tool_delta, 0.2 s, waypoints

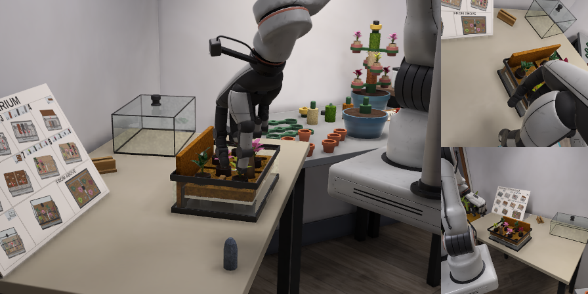R 29 350 1037, -3 98 -19, -35 17 92, 20, tips 21 34 177, 30 99 178, 8 52 100, -13 48 93, -28 49 85. Base. Camera 526, 0 30 95, 100 0 0

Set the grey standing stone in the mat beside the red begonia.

R517461527491497513499t500500500m500500500r500500499l501501500 B500500500
